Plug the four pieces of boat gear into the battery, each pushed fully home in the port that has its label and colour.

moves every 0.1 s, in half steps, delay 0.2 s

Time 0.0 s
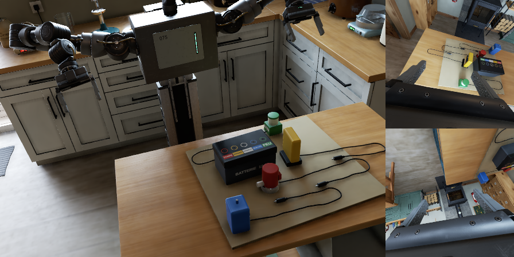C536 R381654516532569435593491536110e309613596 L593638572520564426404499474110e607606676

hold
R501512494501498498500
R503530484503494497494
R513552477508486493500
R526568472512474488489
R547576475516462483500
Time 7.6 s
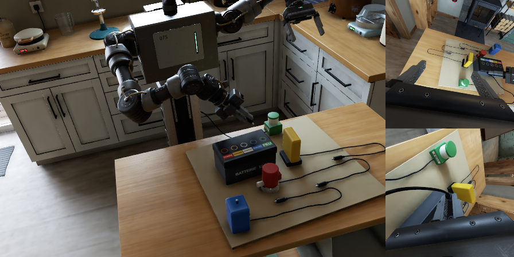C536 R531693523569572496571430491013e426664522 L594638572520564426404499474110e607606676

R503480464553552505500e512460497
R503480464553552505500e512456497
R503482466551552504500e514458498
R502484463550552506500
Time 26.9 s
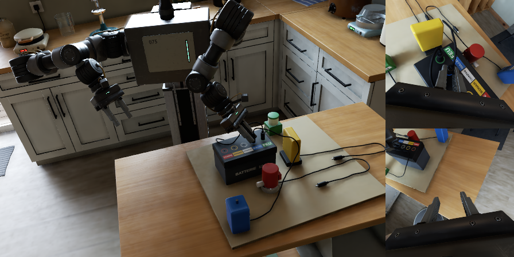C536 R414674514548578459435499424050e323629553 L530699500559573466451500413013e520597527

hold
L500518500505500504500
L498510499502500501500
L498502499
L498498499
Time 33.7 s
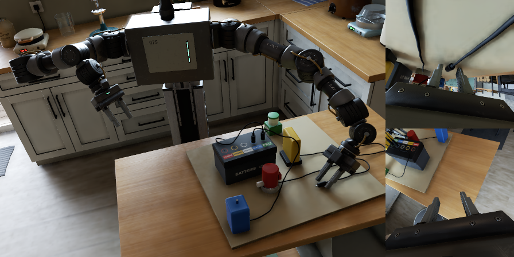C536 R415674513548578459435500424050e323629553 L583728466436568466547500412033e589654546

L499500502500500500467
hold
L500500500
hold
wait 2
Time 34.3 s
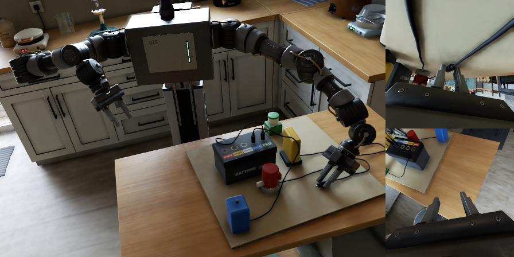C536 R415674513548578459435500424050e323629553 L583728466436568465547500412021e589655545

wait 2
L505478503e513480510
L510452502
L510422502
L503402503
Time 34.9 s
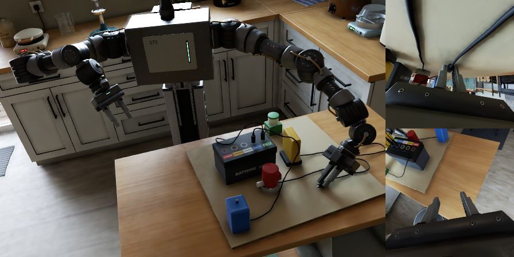C536 R415674513548578459435500424050e323629553 L584727466436568466547500412013e590653546

L489388499495504496500
L473382496487510490500
L459394494476518480500
L451404493467524471500
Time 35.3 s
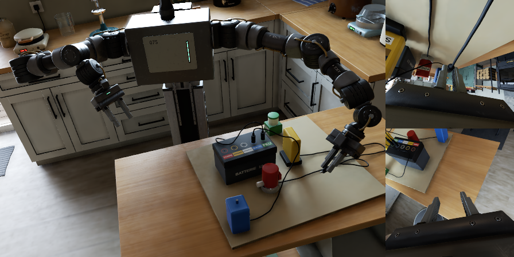C536 R415674513548578459435500424050e323629553 L585711466436568465548499412013e595640550

L443416494461528465500
L437424493459532459500
L431432497460534457500
L426436499463534456500
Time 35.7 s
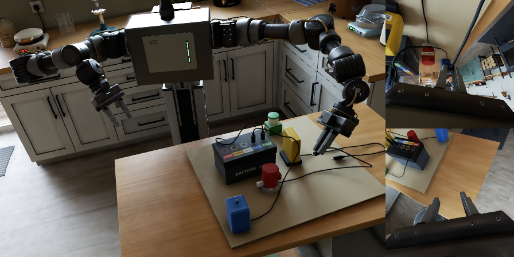C536 R415674513548578459435500424050e323629553 L574687465444572459530471409013e600626558

L421444503465534457500
L420452507467534456500
L416460514469534453500
L414468520472534452500
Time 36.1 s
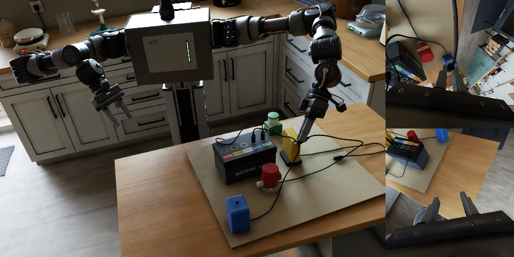C536 R415674513548578459435500424050e323629553 L559674464456575451494443418013e600617562

L415480527473534452500
L413490535476534452500
L415500542479534451500e462466472
L419508546480534449500
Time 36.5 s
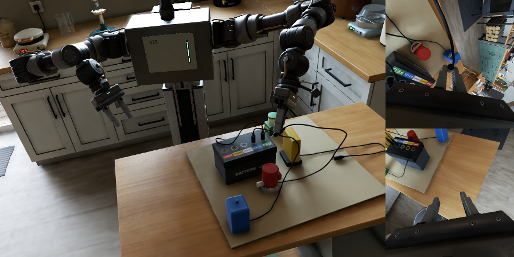C536 R415674513548578459435500424050e323629553 L542667468470577444454436438013e596609560

L424518551483536446500
L426524552485536447500
L429534553488534446500
L433542555489532447500
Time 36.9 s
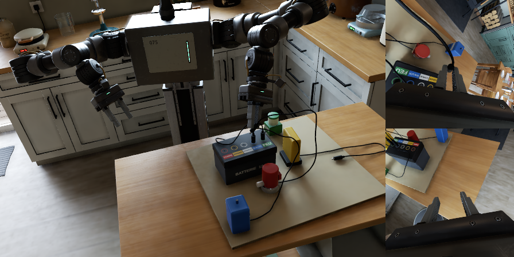C536 R415674513548578459435500424050e323629553 L527668476482576438424449459013e586601553

L437550550492530450500
L443556542494526455500e354474435
L453562529496518470500
L466562515499510482500
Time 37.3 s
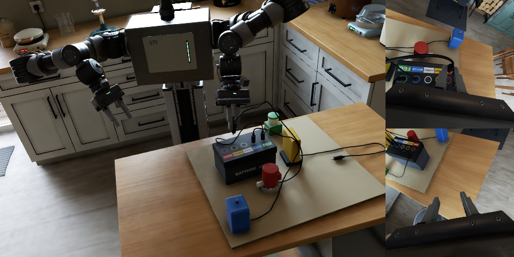C536 R415674513548578459435500424050e323629553 L511677489497575434402485487013e564592541

L481552502500504491500
L494538493
L501522494
hold
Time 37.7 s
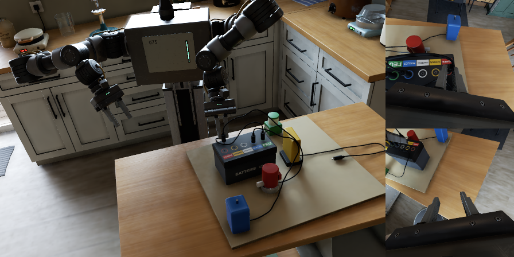C536 R414674513548578459435500424050e323629553 L503689493503573432400502497014e543595530

hold
hold
hold
L500508500
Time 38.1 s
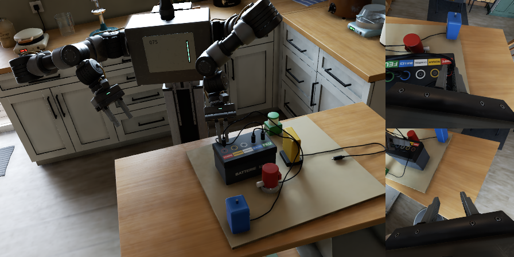C536 R415674513548578459435500424050e323629553 L503692492504573432400502497014e542597529

L499518502
L499520502
L500516500
L500518500501502498500
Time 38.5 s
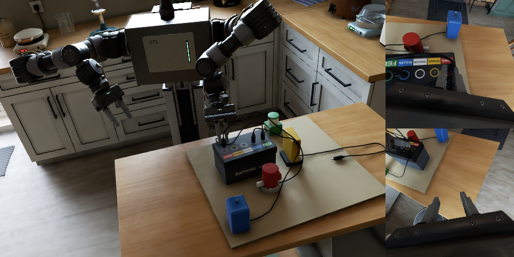C536 R415674513548578459435500424050e323629553 L503693492504573432400502497014e541599528

L500520500503502499500
L502522501
L500526500504500500500
L500532500506498501500
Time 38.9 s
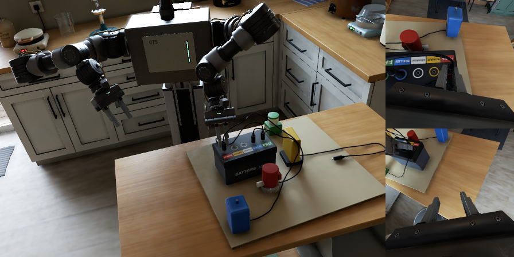C536 R415674513548578459435500424050e323629553 L503697492504573432400503497013e541602526

L500534500508500502500
L500536500
hold
hold
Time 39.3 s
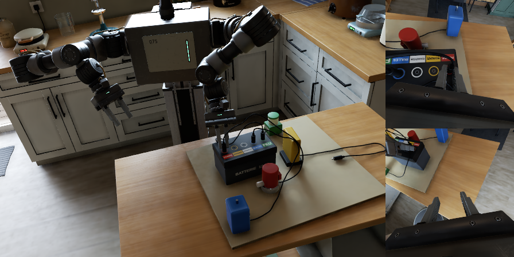C536 R414674514548578459435499424050e323629553 L503699492504573432400502497014e541604525

hold
L500518500505500498500e490502498
L498510499501500498500
L498502499
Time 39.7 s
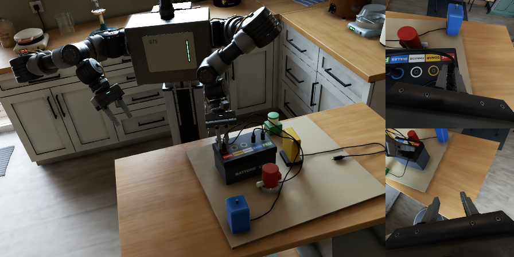C536 R414674514548578459435499424050e323629553 L503699492503573432400501497013e542605525

L498498499
L498496499
hold
hold
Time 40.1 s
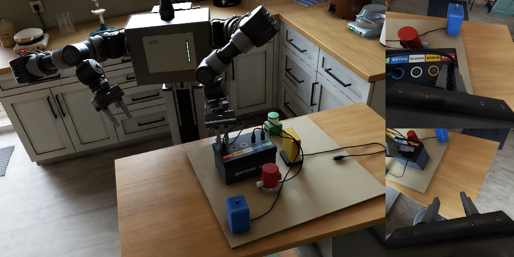C536 R415674513548578459435500424050e323629553 L503699492504574432400502497013e540603525

hold
L499500502500500500500
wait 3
L500500500500500500516
hold
hold
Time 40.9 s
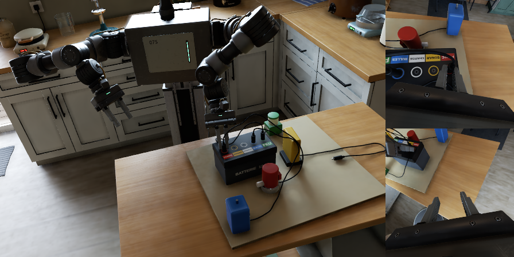C536 R415674513548578459435500424050e323629553 L503699492504574433400502497013e540603525

hold
hold
L500500500
L498494508
L498484523
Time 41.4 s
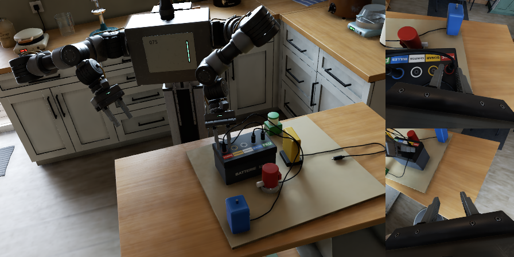C536 R415674513548578459435500424050e323629553 L503699492504574433400502497029e540603525

L494464532
L486436526499500502500
L484412510499496506508
L498396490501490516500e563428560
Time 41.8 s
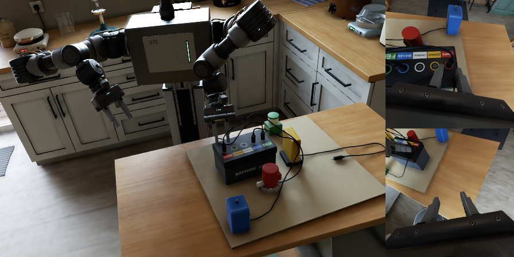C536 R415674513548578459435500424050e323629553 L502694496503574432400502497029e537599527

L516396474503484528517e607448569
L536404466506478540500e634476573
L552416464508474545500e642504570
L568428467509470548500e640524569
